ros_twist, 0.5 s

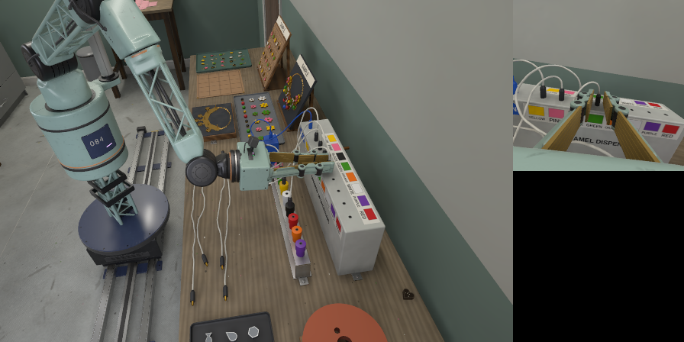R 1088 209 215, 68 72 -13, 73 -69 1, 26. Camera 1434 -450 844, -51 55 -66, 77 63 -7

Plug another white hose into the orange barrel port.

twist: {linear: {x: -0.079, y: -0.087, z: 0.031}, angular: {x: -0.07, y: 0.00, z: 0.05}}
gripper: {position: 0.026}
